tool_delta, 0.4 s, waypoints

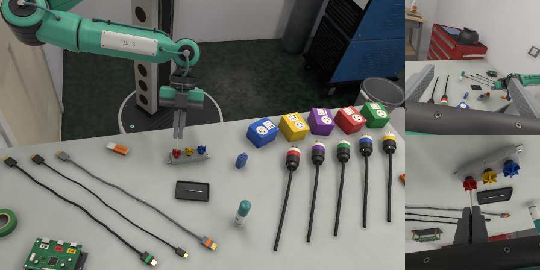R 6 643 564, -2 82 -57, 100 1 -2, 2. L 478 281 920, -42 7 -90, -90 -17 41, 110. Camera 745, 8 75 66, 99 -11 0

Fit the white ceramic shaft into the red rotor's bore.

R504500504500500500498 L500500500500500500500
